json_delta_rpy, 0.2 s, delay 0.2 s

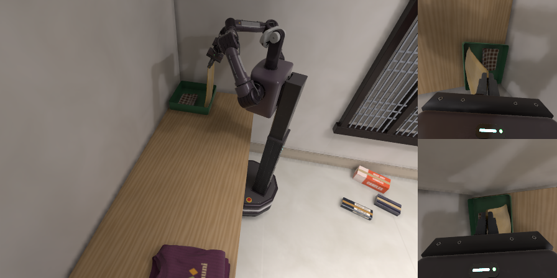R 596 -319 415, 46 -16 -87, -86 -31 -40, 3. L 513 -84 423, 40 9 -91, 86 30 41, 3. Base. Camera -242 1184 1145, 36 -61 -70, -85 -52 2

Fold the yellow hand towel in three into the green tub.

{"right": {"position": {"x": 2.8, "y": 0.6, "z": -2.1}, "grip": 0.00}, "left": {"position": {"x": 1.9, "y": 0.5, "z": -2.7}, "grip": 0.00}}
